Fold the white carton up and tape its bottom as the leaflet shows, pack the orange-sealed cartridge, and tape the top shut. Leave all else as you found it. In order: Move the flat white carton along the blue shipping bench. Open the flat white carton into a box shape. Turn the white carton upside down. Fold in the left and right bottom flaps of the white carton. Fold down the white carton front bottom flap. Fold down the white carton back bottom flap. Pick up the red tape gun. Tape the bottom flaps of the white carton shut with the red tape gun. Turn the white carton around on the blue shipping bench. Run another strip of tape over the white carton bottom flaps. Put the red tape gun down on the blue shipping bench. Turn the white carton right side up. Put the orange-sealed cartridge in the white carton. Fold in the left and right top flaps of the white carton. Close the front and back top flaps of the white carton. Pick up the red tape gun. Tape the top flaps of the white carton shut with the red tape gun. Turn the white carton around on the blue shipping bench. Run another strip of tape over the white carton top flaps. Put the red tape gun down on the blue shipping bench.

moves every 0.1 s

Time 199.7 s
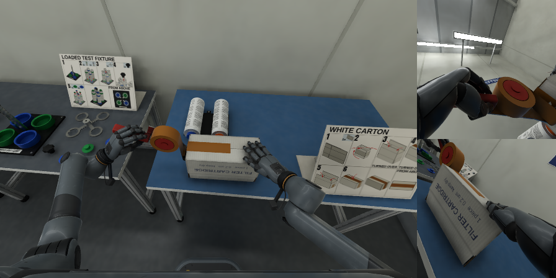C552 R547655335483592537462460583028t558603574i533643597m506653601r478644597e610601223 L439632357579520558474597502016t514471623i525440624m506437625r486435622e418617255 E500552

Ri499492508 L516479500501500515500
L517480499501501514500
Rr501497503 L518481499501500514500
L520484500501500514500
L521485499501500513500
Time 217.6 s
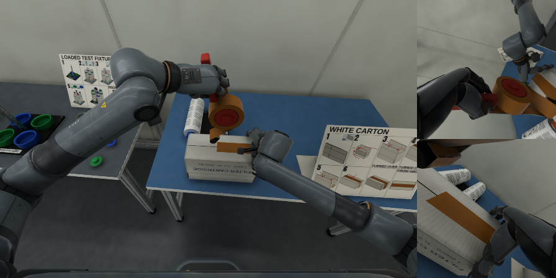C552 R543645349500600504505496600096t517475617i531621613m506621615r481616615e606601258 L506578351529574561405531507016t517471624i525439625m506438624r486437620e401588283 E500552

L531518498501505499500
Rt500502501i500494504m500497502r500500501 L522517498501504499500
Rt500504502i500494504m500497502 L510516497
Rt499506503i500493504m500497502r500499501 L502515498
Rt499507503i500492504m500496502 L499514499
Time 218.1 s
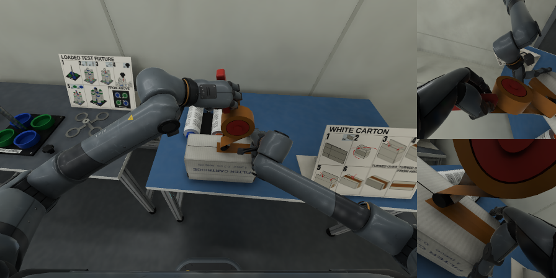C552 R542645349500600504505496600096t517474616i531620615m506619617r481615616e606601258 L514588350532573560406531512016t517471624i525439625m506438624r486437620e406593284 E500552

Rt499508504i500491504r500498501 L500515499
Rt500509504m500495502 L494511499
Rt500510504i500491504 L482504500
Rt500511504i500490504 L473504502
Rt500512505m500495502 L470503503
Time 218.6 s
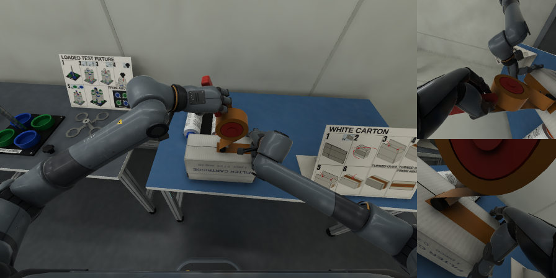C552 R542645350500600504505496600096t517476616i531619615m506619617r481614617e606601258 L506592351533572561406532512016t518471624i525439625m506439623r486439619e400592279 E500552

Ri500489505m500494502 L469502503e481491485
Rt499512505i500489505 L470502503
Rt500514506i500488505m500494502 L471502503
L471502502t503464484i498521491m500511495r499501500
Rt500516506i500487505m500493502 L470501502
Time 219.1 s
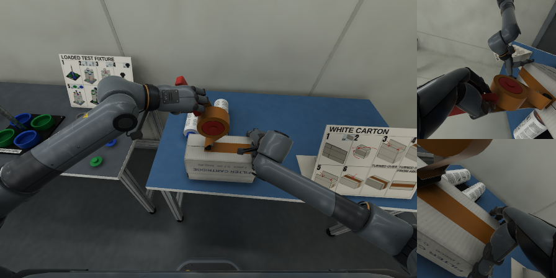C552 R542645349500600504505496600096t517475616i531619615m506618618r481614617e606601258 L490592352533572561406532512015t519471624i525439625m506439623r486440619e390587270 E500552

L471501503
Rt500518507i500486506m500492502 L471501503
L471501502
Rt500519507i500485506 L470503502499500497500
Rt500520507i500484506m499491502 L468505503499500490500
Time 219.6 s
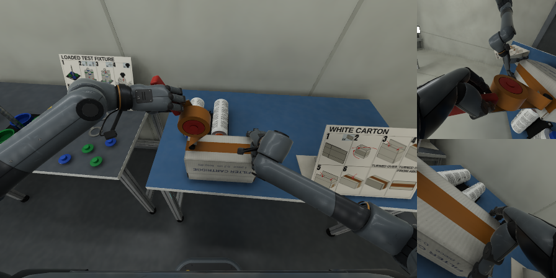C552 R542645349500600504505496600096t517476617i531619615m506618617r481614617e606601258 L474592353536571560408537512015t519471624i525439625m506439623r486440620e383582260 E500552

Rt500521507i500484506 L466506503498500485500
Rt500522507i499483506 L465506503498500483500t502464484m500510496r499501500
Ri499482507m499490503 L466506504499500483500
Rt500522507i499481507m499489503 L467506503499500483500
Rt500523507i499481507m499489503 L468507503499500482500m500513494r499505499
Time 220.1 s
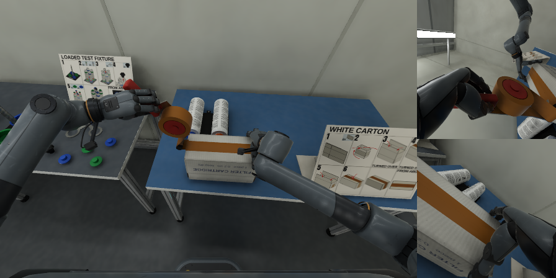C552 R542645349500600504505496600096t517478617i531619615m506618617r481614617e606601258 L456595354557558559424564511016t515471623i525439625m506437624r486435621e388595248 E500552

Rt500524508i499480507m499488503 L469510502499500482500r499506498
Rt500525508i499480507m499488503 L472513502498500482500
Rt500526508i499479507m499488503 L474517502498500481500i499520492r499507498
Rt500527508i499479507m499487503 L475520503499500481500
Rt500528508i499478507m499487503 L477523502499500480500
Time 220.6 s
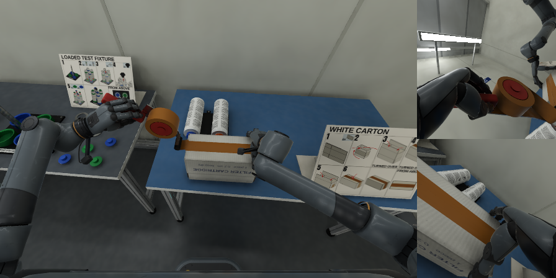C552 R542645349500600504505496600096t517477617i531619615m506618617r481614617e606601258 L441604355573537558450586509016t515471623i525440625m506437624r486435621e399607245 E500552

Rt500529508i499477507m499487503 L478524502498500480500e518512509
Ri499477507m499487503 L478525502498500481500t508464484m500513494r499507498
Ri499477508m499486503 L479524502499500482500
Ri499477508m499486503 L482524502499500483500e521509518
Rt501528508i499477508m499486503 L488522501499500487500e519508517
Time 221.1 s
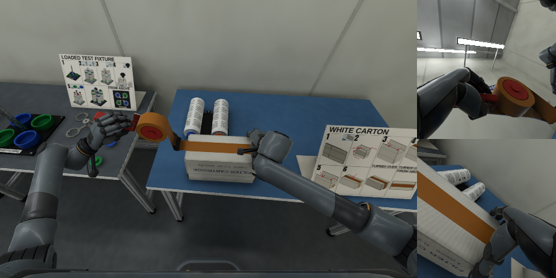C552 R542645349500600504505496600096t516478617i531619615m506618617r481614617e606601258 L430617356581513557480598507016t515471623i525440625m506437624r486436621e409613252 E500552

Ri499477508m499486504 L496518500499501492500
Rt501527508i499477508m499486504 L500515500499501495500r499507498
Ri499477508m499486504 L501514500500500496500r499507498
Ri499477508m499486503 L501511500t508464484r499507498
Ri499477508m499486503 L501505501r499507498
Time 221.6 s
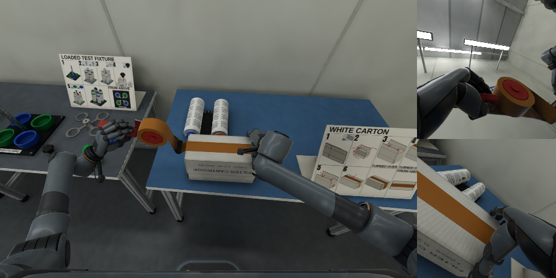C552 R542645349500600504505496600096t516478617i531619615m506618618r481614617e606601258 L429625356582507557487599506016t516471623i525440625m506438624r486436621e413614257 E500552

Rt501527508i499477508m499486503 Lr499507497
Ri499477508m499486503 Lr499507497
Ri499476508m499486503 Lr499507498
Ri499476508m498486503 L502499499499500498500r499505498
Rt502526508i499476508m498486503 L505501499r499505498
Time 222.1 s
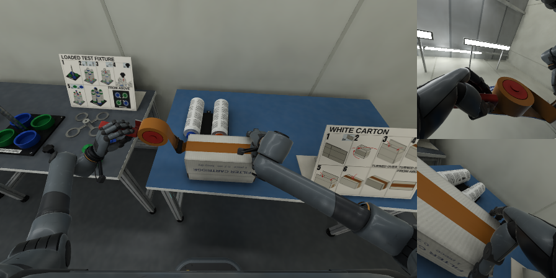C552 R542645349500600504505496600096t516478617i530619615m506618618r481614617e606601258 L430625356582507557487599506016t516471624i525440625m506438624r486436621e413614257 E500552

Ri499476508m498486503 L507502499498500498500r499506498
Ri499476508m498485503 L508502500498500497500r499506498
Ri499476508m498486503 L508501500499500497500r499506498
Ri499476508m498486503 L508501500499500497500t508464484r499506498
Ri499476508m498486503 L508502499498501497500r499506498
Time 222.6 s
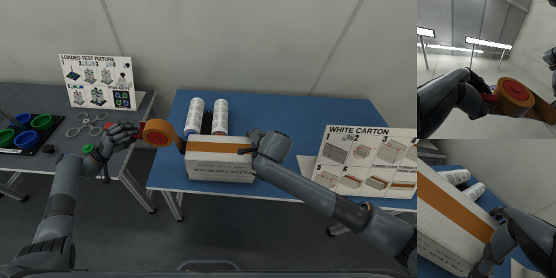C552 R543645349500600504505496600096t516477617i530619615m506618618r481614617e606601258 L434627356582507556490600503016t515472623i525440625m506438624r486436621e415616256 E500552

Rt501526508i499476508m498486504 L508502499t509463484i499518492r499506498
Ri499476508m498486504 L508504499499500498500m500512495r499506498
Ri499476508m498485504 L507507500r499506498
Rt503525508i499476508m498485503 L505510500t511462484r499507498
Ri499476508m498485503 L505510500500501498500r499507498
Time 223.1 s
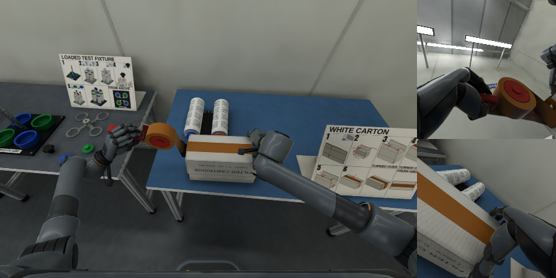C552 R543645349500600505506495600096t515477617i530618616m506618618r481614617e607601258 L435631356582508557490599501016t514472623i525441624m506438624r486435621e416616256 E500552

Rt504525508i499476508m498485503 L505510500r499507498
Ri499477507m498485503 L504510500500501498500t512462484r499507498
Ri499477507m498485503 L507503500500501502500r499507497
Ri499477507m498486503 L513491500500501509500r499507497
Ri499477507m498486503 L517482499501501513500r499507498e490501478
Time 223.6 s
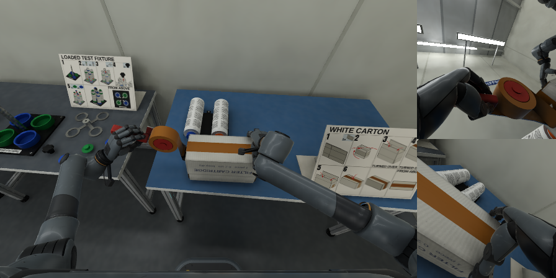C552 R543645349500600505505495600096t516477617i530618616m506617618r481614617e607601258 L438631356581517557478597502016t515472624i525441624m506438624r486435621e416616255 E500552

Rt504526508i499477507m497486503 L518478498501501514500r499506498e488499479
Rt504525508i499477507m497486503 L518480498501501513500t512462484r499506498
Ri499477507m497486503 L519481498501501513500r499506498
Rt504525508i499477507m497486503 L520483498501501513500r499506498
Ri499477507m497486503 L521484498501500512500r499506498
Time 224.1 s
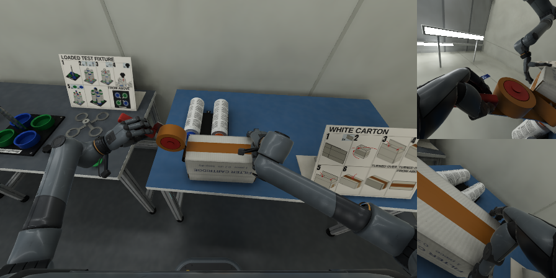C552 R543645349500600505505495600096t516477617i530618616m506617618r481614617e606601258 L447623355572540557450586504016t516472624i525441624m506438624r486435621e409615246 E500552

Ri499477507m497486503 L521485498501500512500r499506498
Ri499477507m497486503 L522485498501501512500r499506498
Ri499477507m497486503 L523486498501501512500r499506498
Ri499477507m497486503 L525488498501501512500r499506498e484489500
Ri499477507m497486503 L514486499501501509500r499506498e484488502
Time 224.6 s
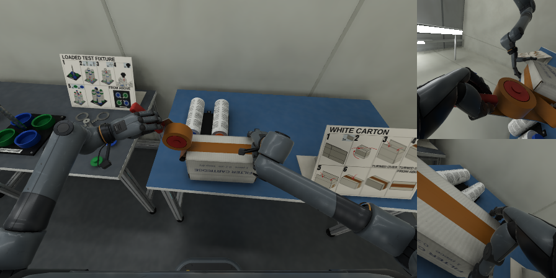C552 R544645350501600505505495600096t516477617i530618616m506617618r481614617e607601258 L457615354559556558428569506016t516472624i525441624m506438624r486435621e401609244 E500552

Rt505525508i499477507m497486503 L491483501r499506498e489491502
Ri499477507m497486503 L473477504r499506498e492493503
Ri499477507m497486503 L465471503500500498500i499520492r499504498e491491504
Rt502525508i499477507m497486503 L469467502t506464484i498522491r499503499
Ri499477507m497486503 L477462502t504465484r499502500
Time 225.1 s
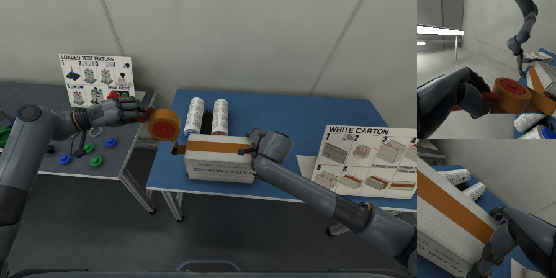C552 R543645349500600505505495600096t519476617i530618616m506617618r481614617e607601258 L443601355558557558427568506016t521470624i525438625m506439624r486439619e395604245 E500552

Rt501525508i499477507m497487503 L484458502r499502500
Rt500525508i499477507m497486503 L487456501r499502499
Ri500477507m497486503 L487456501t504465484m500512494r499503499e488484508
Ri500477507m497486503 L487456501
Rt499525508i500477507m497487503 L490466501t503465484r499502499
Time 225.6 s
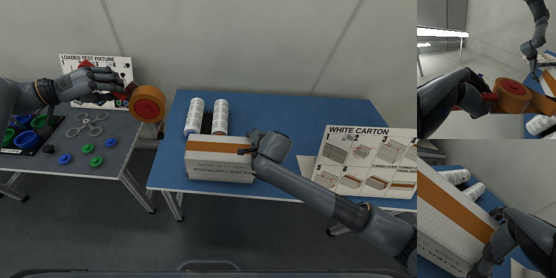C552 R543645349500600505505495600096t519476617i530617616m506617618r481614617e606601258 L436577356558557558427568506016t520470624i525438625m506438624r486439620e388596249 E500552

Ri500477507m497487503 L496483501r499503499
Ri500477507m497486503 Lr499503499
Ri500477507m497486503 L500499500r499503499
Rt499525508i500477507m497486503 Lr499503499
Rt500512505i500489505m498493502 Lr499503499
Rt501500500i500500501m500500501 Lt503465485r499503499
Rt500499499i500501499m500501499r500501499 Lr499503499
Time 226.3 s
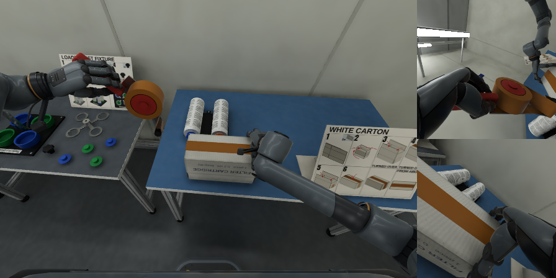C552 R542645349500600505506495600096t518475616i530619616m506617618r481614617e606601258 L435575356559557557427568506016t520470624i525438625m506438624r486438620e388594251 E500552

Rt500498500i500501499m500501499r500502499 Lr499503499
Rt500497499i500500499m500501498r500503498 Lt503465485r499503499
Rt500495498i500501499m500502498r500504498 Lr499503499
Rt499491491i501508493m500508493r499510492 Lr499503499
Rt499489488i501509491m500512489r498514489 Lr499503499
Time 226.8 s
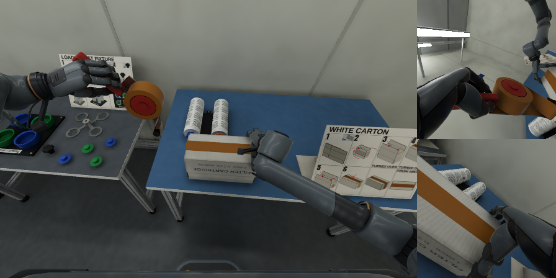C552 R542646349500600503505497600096t518470614i531623612m506622615r481619614e606601258 L435575356559557557427568506016t518470624i525438625m506438624r486437620e388594250 E500552

Ri501508493m500509492 Lr499503499
Rt499496493i500503498m500504497r499507494 Lr499503499
Rr500502498 Lr499503499
Ri500499501 Lr499503499
Rt499496494 Lt504465485r499504499
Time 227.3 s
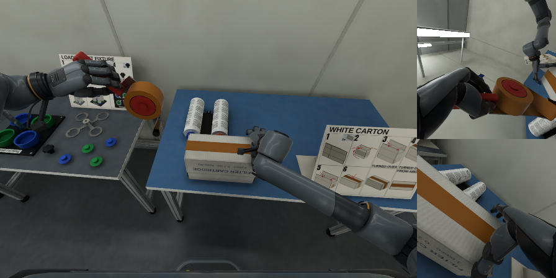C552 R542646349500600503505497600096t517465607i532630606m506631607r479631604e606601258 L435575356559557557427568506016t518470624i525438625m506438624r486437620e388594250 E500552

Rt499495493 Lr499504499
Lr499504499
Lr499504499
R500489500t499494493 Lr499504499
R500469500 Lr499504499
